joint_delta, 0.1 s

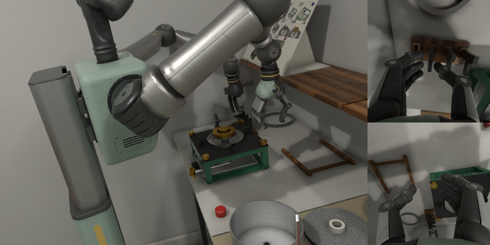R joints 126 22 -122 103 -65 28 4, 522 -113 1022, -1 0 -100, -96 27 1, 51, tips 0 -35 145, 23 33 146, 0 34 147, -23 33 147. L joints 109 33 -131 78 -61 15 -147, 646 313 901, 10 5 -99, -22 -97 -7, 20, tips 0 20 145, 23 -18 147, 0 -18 147, -23 -18 147. Torso joints 716. Base. Camera -45 -879 1448, 29 88 -38, 91 -38 -17

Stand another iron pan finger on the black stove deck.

R500500500500500500500501t500500500i500500501m500500500r500500499 L489499500499508493503501t500501500i500500500m500499500r500500500 B500500500
